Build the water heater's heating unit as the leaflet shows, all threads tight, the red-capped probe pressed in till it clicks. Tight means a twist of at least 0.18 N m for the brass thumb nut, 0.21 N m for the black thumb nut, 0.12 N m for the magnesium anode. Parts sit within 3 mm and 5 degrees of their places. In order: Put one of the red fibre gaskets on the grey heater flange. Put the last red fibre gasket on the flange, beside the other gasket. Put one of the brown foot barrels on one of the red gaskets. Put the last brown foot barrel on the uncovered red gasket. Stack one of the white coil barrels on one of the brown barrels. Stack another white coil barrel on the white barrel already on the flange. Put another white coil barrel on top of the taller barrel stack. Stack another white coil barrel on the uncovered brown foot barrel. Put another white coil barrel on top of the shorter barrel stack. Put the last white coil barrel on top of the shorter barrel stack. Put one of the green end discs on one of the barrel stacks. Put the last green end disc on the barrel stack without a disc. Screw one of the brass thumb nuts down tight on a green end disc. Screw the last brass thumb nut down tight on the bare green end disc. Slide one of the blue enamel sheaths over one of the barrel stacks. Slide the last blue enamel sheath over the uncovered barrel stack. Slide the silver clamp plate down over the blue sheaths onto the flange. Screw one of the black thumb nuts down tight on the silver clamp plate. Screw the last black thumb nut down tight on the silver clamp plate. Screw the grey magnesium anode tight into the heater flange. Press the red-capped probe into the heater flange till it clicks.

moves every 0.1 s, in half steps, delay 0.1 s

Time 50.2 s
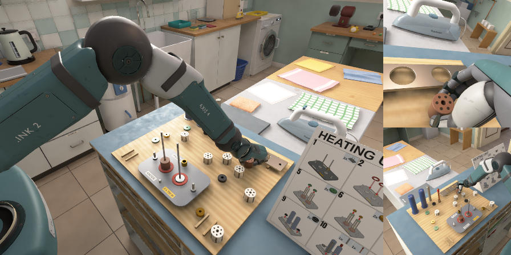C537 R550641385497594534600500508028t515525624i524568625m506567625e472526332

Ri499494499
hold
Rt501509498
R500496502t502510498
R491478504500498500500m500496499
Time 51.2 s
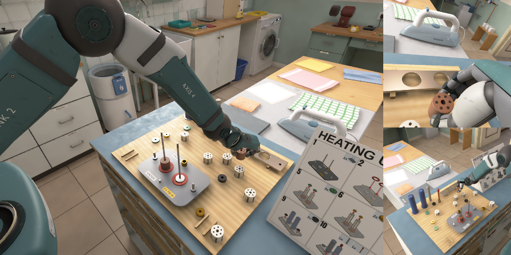C537 R539627383497594534599500511027t515526624i524567625m506567625e465514330

R425428463
R425430461
R424430458
R422432458
R420434457498498501500
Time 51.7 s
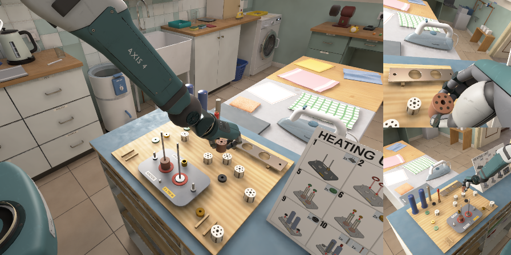C537 R520608372497594535599499511026t515526624i524567625m506567625e447494319

R417436461
R412442466500496502500
R410454471500494502500
R422476483500492502500
R441494496500492502500
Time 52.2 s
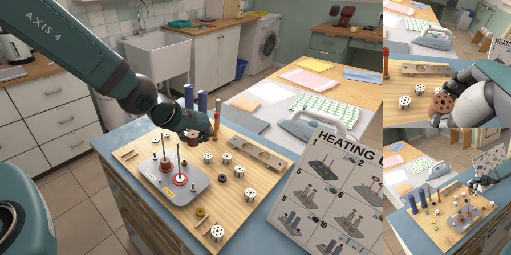C537 R498594363496594534599499514026t515526624i524567625m506567625e423483306

R466502504
hold
hold
hold
hold
hold
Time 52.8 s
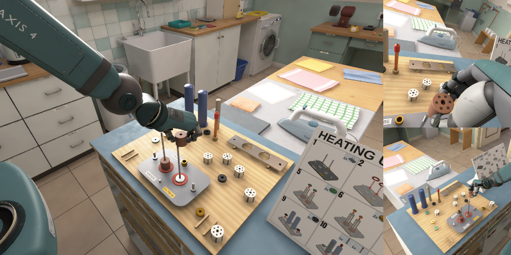C537 R492594363494594534599500517026t515526624i524567625m506567625e417482303

R489504512500496500500
R479508519500492500500
R482508516
R492506506
R498506501500498500500
